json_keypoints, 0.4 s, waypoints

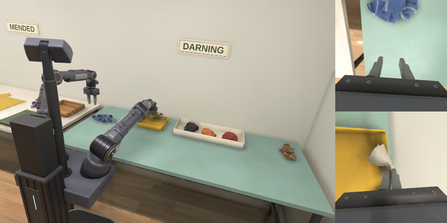R 851 -222 116, 80 0 -60, 60 0 80, 4. L 558 201 221, 0 0 -100, 0 -100 0, 40. Base. Camera -784 -754 861, 89 23 -40, 28 -96 8
{"right": {"points": [755.1, -222.5, 187.7, 844.3, -222.2, 106.6, 858.5, -222.2, 125.6]}, "left": {"points": [558.7, 200.9, 341.5, 558.6, 171.1, 221.5, 558.3, 231.0, 221.5]}, "base": [0.0, 0.0, 0.000]}

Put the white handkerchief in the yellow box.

{"right": {"points": [717.5, -223.4, 171.1, 799.6, -223.0, 82.7, 816.1, -223.1, 101.6]}, "left": {"points": [558.7, 200.6, 341.5, 558.7, 170.9, 221.4, 558.4, 230.8, 221.5]}, "base": [0.0, 0.2, 0.000]}
